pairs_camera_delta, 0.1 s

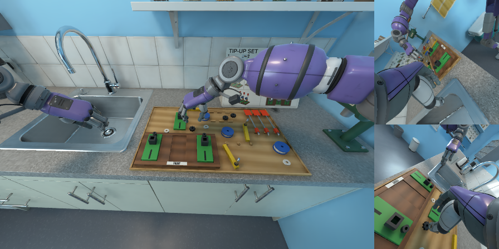R 24 -24 494, 0 60 80, -100 -3 2, 36, tips 15 21 124, 24 73 126, 7 72 125, -10 40 66. L -319 6 434, 2 44 90, -100 -1 2, 33, tips 15 -23 124, 24 -71 126, 7 -71 125, -10 -40 66. Base. Head 2 44. Camera 423, 0 -72 -69

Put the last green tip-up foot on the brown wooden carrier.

R: position x=-27 y=-32 z=+35 rotation rx=+5.7 ry=+0.4 rz=-0.3 grip=-1 thumb thumb_x=+0 thumb_y=+0 thumb_z=+0 index index_x=+0 index_y=+0 index_z=+0 middle middle_x=+0 middle_y=+0 middle_z=+0 ring ring_x=+0 ring_y=+0 ring_z=-1 | L: position x=+0 y=+0 z=+0 rotation rx=+0.0 ry=+0.1 rz=+0.0 grip=-1 thumb thumb_x=+0 thumb_y=-1 thumb_z=+0 index index_x=+0 index_y=+1 index_z=+0 middle middle_x=+0 middle_y=+0 middle_z=+0 ring ring_x=+0 ring_y=-1 ring_z=-1 | base forward=+0 left=+0 turn_left=+0.0
